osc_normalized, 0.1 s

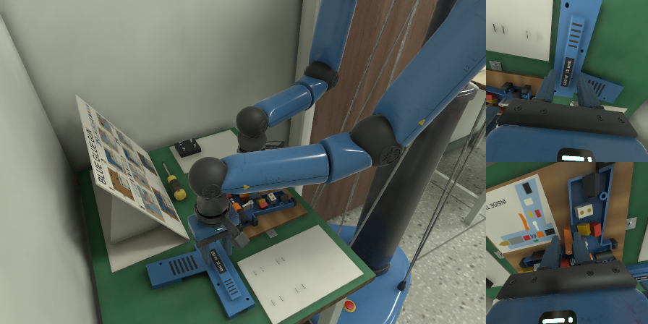R 408 -45 824, 0 0 -100, -3 100 0, 27. L 566 128 840, 0 0 -100, 99 11 0, 42. Base. Camera 661 542 1432, -28 -73 -62, -93 37 -1

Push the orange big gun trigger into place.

[-0.001, -0.001, -0.008, -0.003, -0.005, 0.000, 0.43, 0.000, 0.000, 0.000, 0.000, 0.000, 0.000, 0.11, 0.000, 0.000, 0.000]
